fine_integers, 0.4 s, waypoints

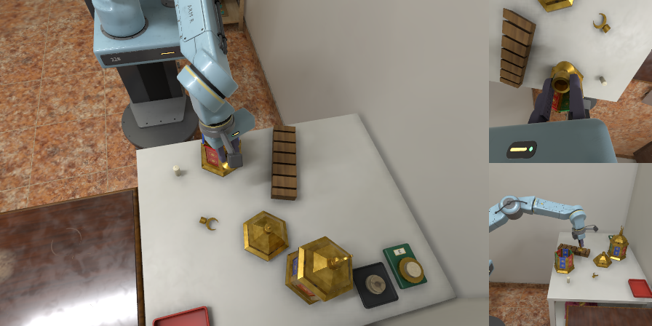R 735 231 189, 20 8 -98, 37 -93 0, 25. Camera 1030 179 707, -45 15 -88, 24 97 5
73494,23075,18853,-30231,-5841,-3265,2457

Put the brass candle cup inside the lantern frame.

63862,23144,17991,-30192,-5959,-3125,0
